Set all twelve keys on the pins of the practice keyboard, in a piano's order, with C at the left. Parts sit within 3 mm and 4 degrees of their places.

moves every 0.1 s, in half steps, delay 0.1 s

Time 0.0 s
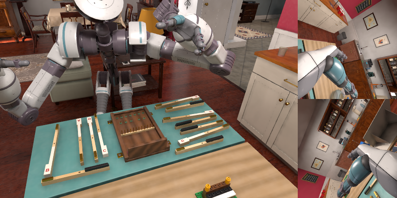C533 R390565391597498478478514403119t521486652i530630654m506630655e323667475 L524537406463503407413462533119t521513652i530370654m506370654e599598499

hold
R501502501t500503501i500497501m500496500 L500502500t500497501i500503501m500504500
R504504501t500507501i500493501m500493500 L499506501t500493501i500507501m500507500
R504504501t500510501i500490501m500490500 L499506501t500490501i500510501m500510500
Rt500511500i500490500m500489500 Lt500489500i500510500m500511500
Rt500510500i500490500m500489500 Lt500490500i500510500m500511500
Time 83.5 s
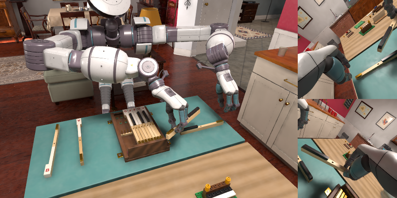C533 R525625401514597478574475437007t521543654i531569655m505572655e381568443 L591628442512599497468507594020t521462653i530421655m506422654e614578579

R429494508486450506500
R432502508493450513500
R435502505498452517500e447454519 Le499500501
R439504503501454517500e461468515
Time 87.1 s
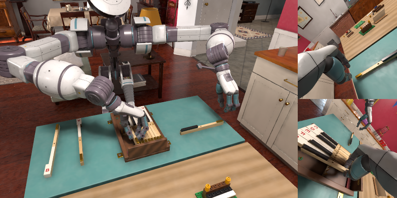C533 R485642406507598481596499527007t521543654i531569655m505572655e354577447 L591628441512599497467507594020t521462653i530421655m506422654e614577579

Rt500501500i500501500m499500500 L457536484
Rt500501500m499501500 L451544482503500500500
Rt500501499i500501500 L460542484
R500498500t500500499i500501500m500501500 L474532489504500501500
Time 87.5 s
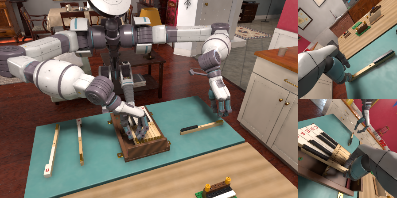C533 R485642406507598481596499526011t520541655i531571655m505573655e354577447 L582636438512599496468508594020t521462653i530421655m506422654e613577574

R500482503t500498500i500503500m500503500 L489520495
R494464500499500499500t501494499i500508499m500506500 L496512499
R467456491496498496500t501495499i499507499m501506500 L499506501
R434460482491496492500t501498499e434498523 L499504501
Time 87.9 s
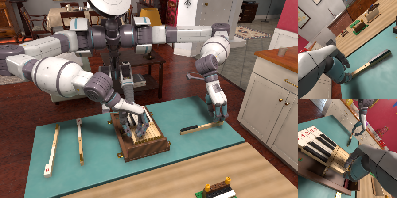C533 R484638406507598480596498527018t521538654i531576655m505577655e353576448 L579641437512599497467506594020t521462653i530421655m506422654e613577570

R407478476490496490500i499501500m501500499e413504534
R397494472488496492500t500501500m500499500e408518540
R396506471490498496500t500501500m500499500e420518538
R397514469493498502500e429516537
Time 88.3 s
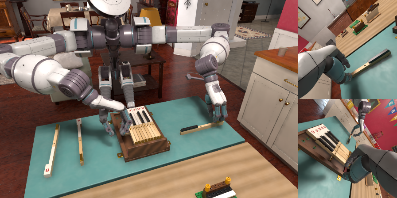C533 R465633400514595472595495530021t521537654i530578654m506579654e337577454 L579641437512599497468507594020t521462653i530421655m506422654e613577570

R397516469501496501500e442522533
R397522469507494498500e450530530
R406522469508494494500e458532527
R416524473510494493500e467532524
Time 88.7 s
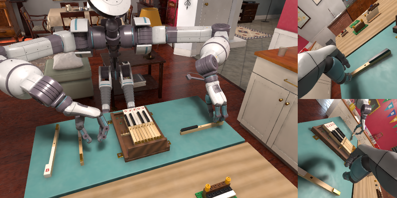C533 R441638393517595474594492533021t521537653i530578654m506579655e321584463 L579641437511599497467507594020t521462653i530421655m506422654e613577570

R439520481507496493500e475528518
R461518488504496496500e483518512
R480514492503498497500 Le499494501
R491508495
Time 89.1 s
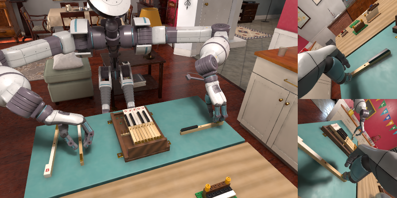C533 R432641390522595478593487536021t521537653i530578654m506579655e317588466 L579641437512599497467507594020t521462653i530421655m506422654e613578570

R496506499
hold
hold
hold
R500514500
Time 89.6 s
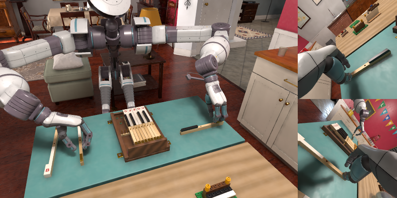C533 R431642390522595478593487535021t521537653i530578654m506579655e317589466 L579641437512599497467507594020t521462653i530421655m506422654e613577570

R500528500
R499536499
R499534499
R499532501
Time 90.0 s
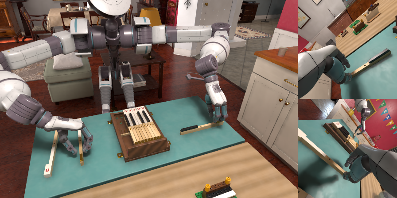C533 R431648390522595479593487535021t521537653i530578654m506579655e317591466 L579641437512599497467507594020t521462653i530421655m506422654e613577570

R500526503
R500514500
hold
hold
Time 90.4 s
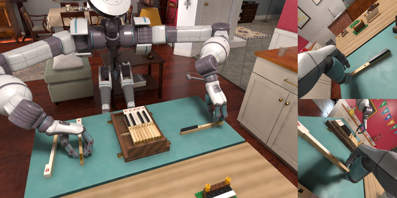C533 R430653390522595478593487535021t521537653i530578654m506579655e317594467 L579641437512599497467507594020t521462653i530421655m506422654e613577570

hold
Rt501510500i500491500m500491500
hold
Ri500491500
Rt500507499i500493499m500496499
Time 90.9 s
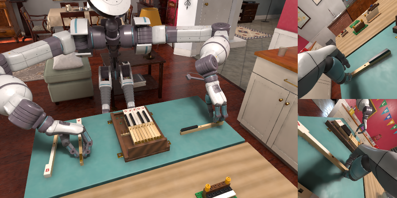C533 R431652390522595478593487535009t522543654i530572655m506572655e317594466 L579641437512599497467507594020t521462653i530421655m506422654e613577570

Rt500511497i500490498m500494498
Rt500515496i500488497m501493497
Rt501520494i500486495m501492496
Rt501523493i499484494m501491496
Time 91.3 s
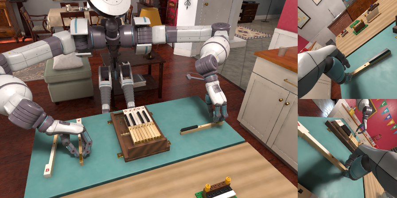C533 R431652390522595478593487535007t522543655i531570656m506571655e317594466 L579641437512599497467507594020t521462653i530421655m506422654e613577570

Rt501525491i499486494m500491495
hold
hold
R500484500
R506462500499500501500t497507498i499496498m501498500e501480499
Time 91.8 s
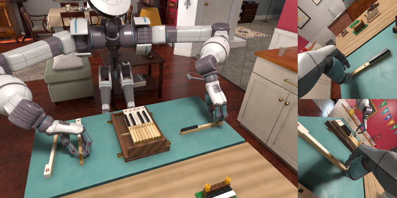C533 R430652390522595479593487535006t522544654i531571655m505571655e317594467 L579641437512599497467507594020t521462653i530421655m506422654e613577570

R527442506497500503500t498510497i498493498e507464493
R556434514495502506500t498513496i498491497m501497500e519456482
R580442520492502509500t499517494i499488496m501494498e536456473
R594448523489502509500t500521493i500486495m500492497e544454470
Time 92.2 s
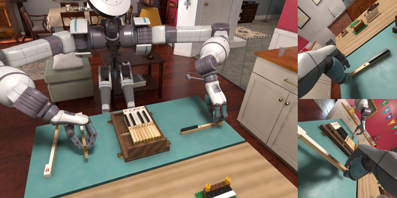C533 R441639392518595474593492535007t520544654i528571655m506572656e321585463 L579641438512599497467506594020t521462653i530421655m506422654e613577570

R600460525492502506500t501524491i501485494m500490495e554462466
R600470525e556474467
R601472524501498499500e563484466
R601476524505496494500t498508498i500497499m500497498e563488468
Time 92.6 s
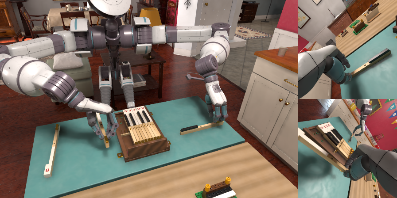C533 R459632397515595471594496534006t520544654i530570655m506572655e330580458 L579641437512599497467507594020t521462653i530421655m506422654e613577570

R595488521505496494500t499512497i500496499m500495498e564496470
R587494519505496494500t500515496i499494498m500493497e561504473
R564506516t501520494i499491497m500491496e546508480
R540512510t502523493i499488496m500489495e527506489
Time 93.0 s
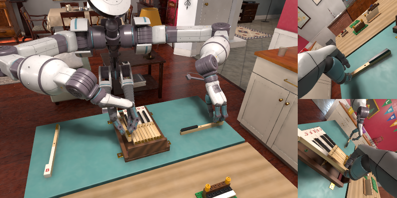C533 R479630401519595476593491537007t519544654i530571655m505572655e344578451 L579641437512599497467507594020t521462653i530421655m506422654e613576570

R519512504t503526491i500486495m501487494e513504495
R507510501
R503506500
R500506500t499506498i500494498m501497499
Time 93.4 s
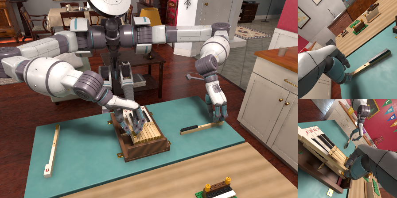C533 R483633402519595476593491537006t520545654i530571656m505572655e348579449 L579641437512599497467507594020t521462653i530421655m506422654e613576570

Rt500509496i499492497m501495498
Rt500512495i499489496m501494498
R500498500t501518493i499488495m501492497
Rt502522493i499487495m500491497
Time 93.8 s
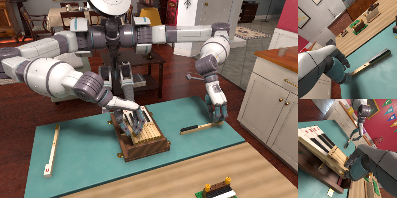C533 R483633402519595475592491537007t519543654i530570655m506571655e348580449 L579641437512599497467507594020t521462653i530421655m506422654e613576570

R500500500t504527492i499486495m500490496 L500502500
R500508500500504500500 L500514500
R500514503499508501500 L500526500497500500500
R500518503499508501500t500506498i501497499m500499499 L500532500
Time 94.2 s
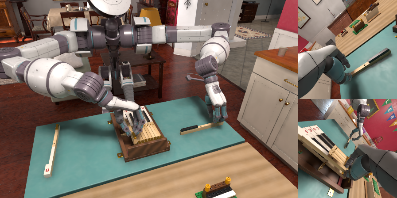C533 R483635402518595475594491534006t520544654i529570655m506571655e348580449 L579644437511599496467507594020t521462653i530421655m506422654e613577570

R501518501497504500500t500509497i502495498m500498498 L501532501
R499520501t501513496i502493497m500497497 L500532500
R499520501497500497500t502518495i500490497m500494497 L500526500
R500518500497500497500t503521494i499488497m500492497e496502502 L500516500
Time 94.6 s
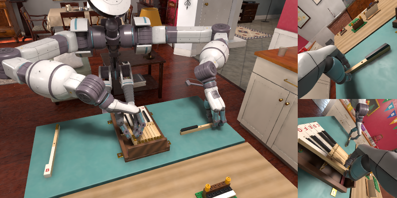C533 R483639402518594472594491533007t520544654i532571655m506572654e347581450 L579650437511599496467508594020t521462653i530421655m506422654e613579569

R499518501497500500500t504525492i497487496m500490497e496500502
R501512501
R501512501
R500506500
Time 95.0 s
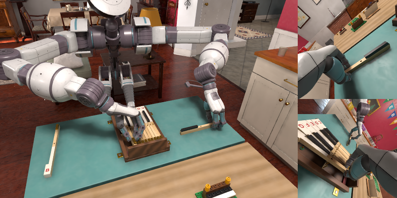C533 R483642402518594471594492533006t519544654i529570656m505572655e347582450 L579651437511599496467508594020t521462653i530421655m506422654e613579569

Rt501505499i501497499m502497499
Rt502509497i502495497m502496498
Rt503513496i502495498m503494497
Rt503517494i501493497m502492496 Lt501492500i500509500m500507500
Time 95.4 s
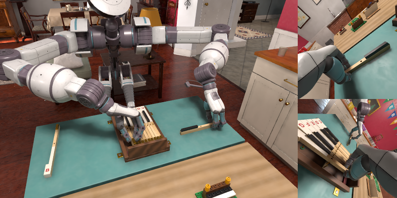C533 R483642402518594471594492533008t520543654i531571655m506572655e347582450 L579651437511599496467508594020t521462653i530421655m506422654e613579569

Rt504521493i499490497m500491496 Lt501490500
Rt504524491i498487495m498489495 Li500509500
Lt500493500i500506499
Lt501489498i500510498m500503499
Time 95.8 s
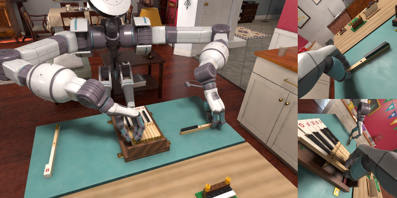C533 R483642402518594471594492533006t520544654i531570655m505571655e347582450 L579651437511599496467508594009t522457654i530428656m506427655e613579569

Rt500505499i499497499m501498499 Lt501485496i500513496m500505498
Rt501509498i498495499m501497499 Lt501482495m500506498
Rt502513498i498493499m502495499 Lt501479493m500507497
Rt503518496i498490498m501494499 Lm501507497
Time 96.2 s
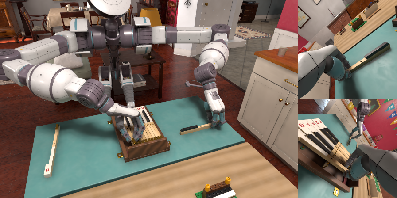C533 R483642402518594471594492533008t520543654i530571655m506572655e347582450 L579651437511599496467508594007t522456655i531429656m505428655e613579569

Rt504522495i499488497m501492498
Rt505525492i500486495m500490496
hold
hold
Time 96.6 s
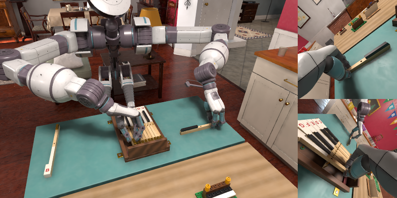C533 R483642402518594471594492533006t520544655i529571656m507572656e347582450 L579651437511599496467508594007t522455654i531429656m506428655e613579569

Rt500502499i500493498m500499499 L500484500
Rt499500500i499500500m501500500 L496462499
Rt499500500m500501500 L481438493497508500500
Rt500501500i500501500m500501500 L463426487496518499500
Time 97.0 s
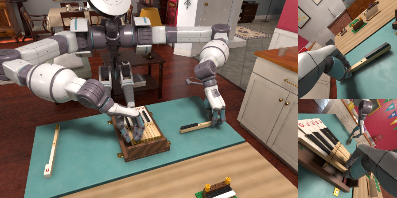C533 R483642402518594471594492533010t520542655i528571656m507572656e347582450 L579645437511599496468508594007t522455654i531429656m506428655e613579570

R500500500499500499500t501501500i500501500m500501500 L437432479494528497500e497478486
R500498500t501500500i500502500m500502500 L419446473491536497500e495478476
R500482500t501496499i500505500m500505500 L409460469490542496500e496482475
R496466502500504500500t501494498i501506499m500506499 L406470469487544496500e495490470
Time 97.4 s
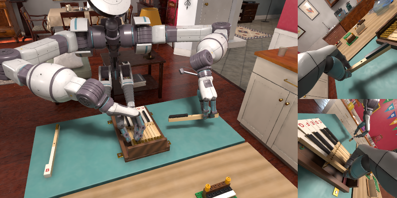C533 R483641402519594471594491533013t520541655i528574656m507575656e347581450 L562631431512598486494514599007t522455654i531429656m506428655e612574566

R473460505501520501500i501506499m499507499 L403474469486544495500e495486468
R447468510504536501500t501498499i501503499m499503499 L401480470487544493500e492482459
R427478514506546500500m499500499 L399484468490546493500
R423490515506552497500i501499500m500498500 L398488465493546496500
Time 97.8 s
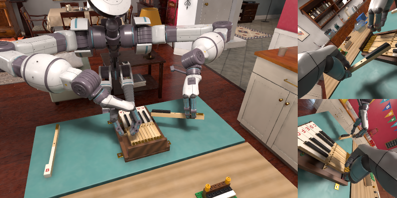C533 R475634404513594470599492515023t521536654i529579655m506581655e341574453 L543627425511596475523522595007t522455654i531429656m506428655e611571559

R424496514505554494500t500501500m500498500e432460546 L400492463497544497500e480478431
R427498514507552493500e433474544 L401494465501544496500e472468422
R427500514507552490500e433496542 L401496465505544494500e466462416
R427500514504554487500 L398496462508544494500e459468406
